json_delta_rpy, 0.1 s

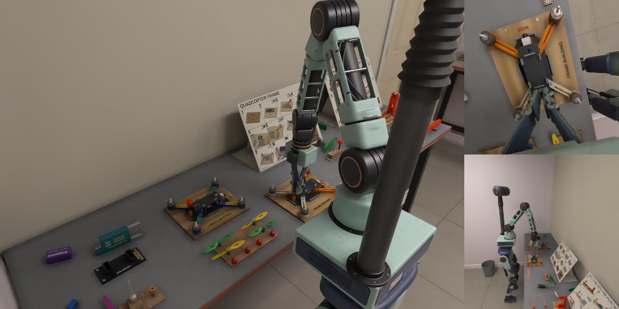R 347 -150 65, -1 0 -100, -100 3 1, 8. Base. Camera -277 664 833, 66 -54 -53, -64 -77 -1

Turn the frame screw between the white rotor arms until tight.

{"arm": {"rotation": {"roll": 0.0, "pitch": -0.2, "yaw": -0.5}, "grip": 0.10}}
